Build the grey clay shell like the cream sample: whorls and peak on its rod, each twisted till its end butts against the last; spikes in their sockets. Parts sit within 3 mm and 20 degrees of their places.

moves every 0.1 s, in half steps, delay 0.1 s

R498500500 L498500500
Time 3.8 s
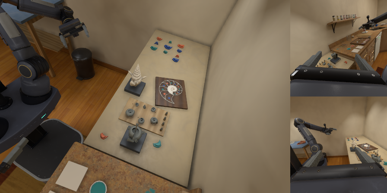C553 R414624299527507596596502473110e327597264 L432626424546507412415532458110e342592440

R498494500 L498494500
R498480500e500482500 L500480500e500482500
R500462502e500464500 L500462500e500464500
R500450502e500454502 L498452502e500454500
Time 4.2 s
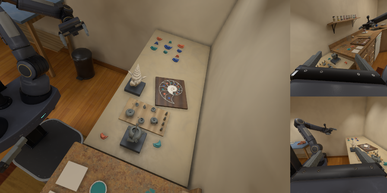C553 R414620299527507596596502473110e327594264 L432622424546507412415532458110e342589440

R498448500e500454502 L498450502e498456498
R498452500e498456502 L498454500e498458500
R498466500e500460498 L498464500e502458502
R498480500e502472496 L498480500e504468502
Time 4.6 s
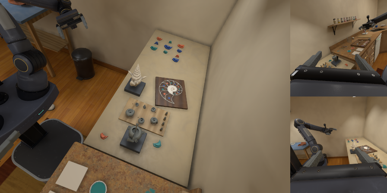C553 R414610299527507596596502473110e326584264 L431613424546507412415532458110e341580440

hold
L500500500
hold
hold
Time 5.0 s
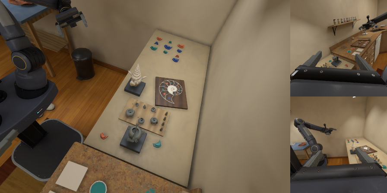C553 R414610299527507596596502473110e327583264 L432612424546507412415532458110e342578440

hold
B505505500
B515515500
B527526500
R512502506 B535533500
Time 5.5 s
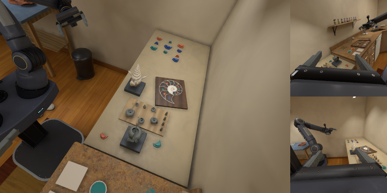C553 R418610300527507596596501473110e334583267 L435612425547507412415532458110e349578442

B538536499
B535534499
B527526500
B516516500
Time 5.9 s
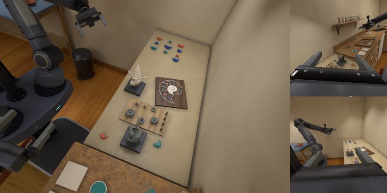C553 R440610307527507596596502473110e353583272 L457612432546507412415532458110e369578448

hold
hold
hold
hold
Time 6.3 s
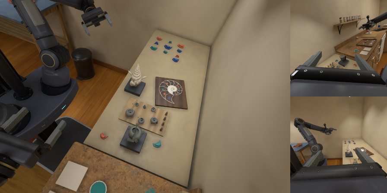C553 R441610308527507596596501473110e355583273 L459612433546507412415532458110e370578449

hold
hold
hold
hold
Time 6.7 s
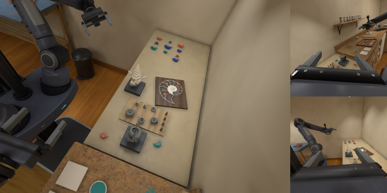C553 R442610308527507596596502473110e355583273 L460612433546507412415532458110e370578449

L502500500
L512500498502498502500
L526500493504496502500
L540500488506492504500
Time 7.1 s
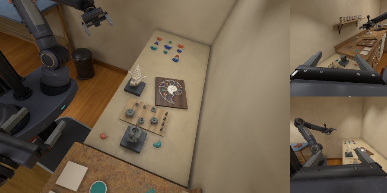C553 R442610308527507596596502473110e355583273 L462612432547509412415531458110e372577449

L553502484508490504500
L567504477510488506500
L579504473512488506500
L589506469512484508500e548480488
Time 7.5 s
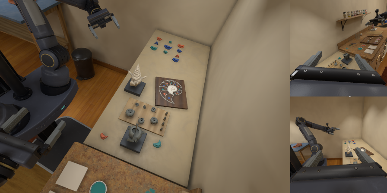C553 R442610308527507596596502473110e355583273 L474613428552516416417532454110e378574448

L597510460512482508500e553480486
L602516452510480508500e557482486
L604520446510480510500e564486490
L606524440508478510500e568488489
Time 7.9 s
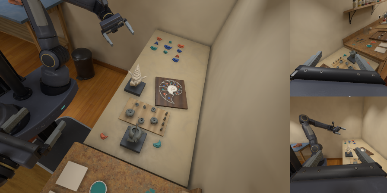C553 R442610308527507596596502473110e355583273 L495616419561526425421531447110e391570445

L601528432506478510500e572490489
L597536424504476512500e576494489
L589544418501474516500e580498489
L579552415499474518500
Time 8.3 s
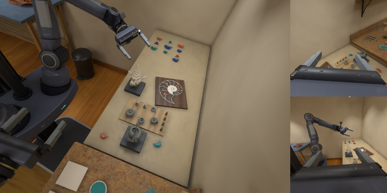C553 R442610308527507596596502473110e355583273 L516623403569535436428527437110e407569442

L565556413497474518500
L549554412495474520500e580514493
L535550415491474522500e576518497
L521542423487472525500e570520499
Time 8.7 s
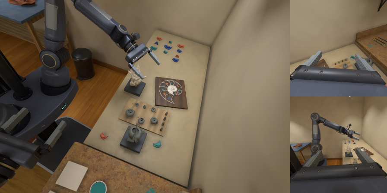C553 R442610308527507596596502473110e355583273 L529634384574544448437515424110e424572441

L507534428483474527500e564522502
L498534442487474529500e558524504
L493546464497476530500e554528508
L488556488507478532500e552530510
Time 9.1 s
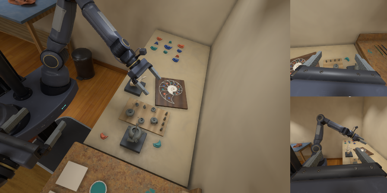C553 R442610308527507596596502473110e355583273 L531643371573555458452496412110e437577441

L480560509513482532500e547532514
L475558519517488529500e541530518
L469552523517492529500e537530519
L467544523517494529500e533528519
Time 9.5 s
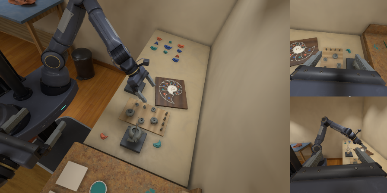C553 R442610308527507596596502473110e355583273 L527655372563573473464497407110e445583445

L463538521515496527500e529530517
L467530517513498524500e523526515
L467522515511500522500e521522513
L472516513507502518500e516518511
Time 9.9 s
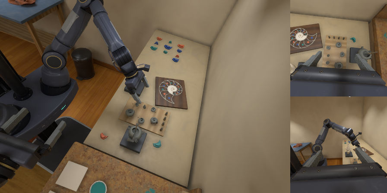C553 R442610308527507596596502473110e355583273 L520663376548586483466500406110e450588448

L478510511505502514500e512514510
L484506507502500510500e508510504
Le506506502
L496500500
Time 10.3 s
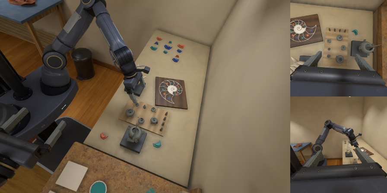C553 R442610308527507596596502473110e355583273 L516665378540591485466500406110e451590450

hold
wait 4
L498496502
hold
hold
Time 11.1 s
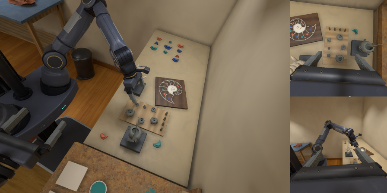C553 R442610308527507596596502473110e355583273 L516665378540591485466500406110e451590450

hold
L494506500500492500500
L492516500498478500491
L488528500496458502500
